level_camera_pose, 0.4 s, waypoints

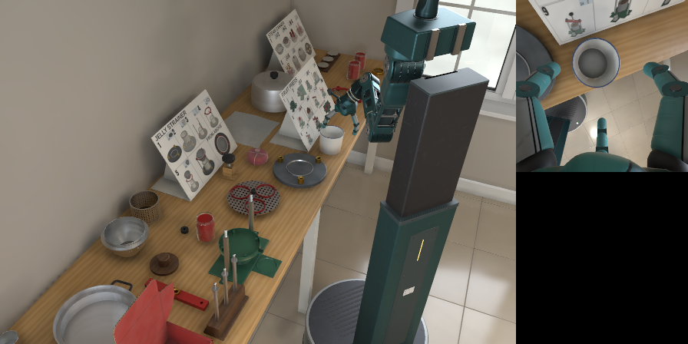R 363 1179 1883, -6 94 33, 96 -3 28, 135, tips 0 -76 152, 65 38 153, -65 38 153. Base. Camera 2144, 0 61 79, 100 0 0
R591795721494594533596497528135t500500500i500500500m500500500 B500500500

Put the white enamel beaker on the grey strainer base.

R586796728492594534597514482135
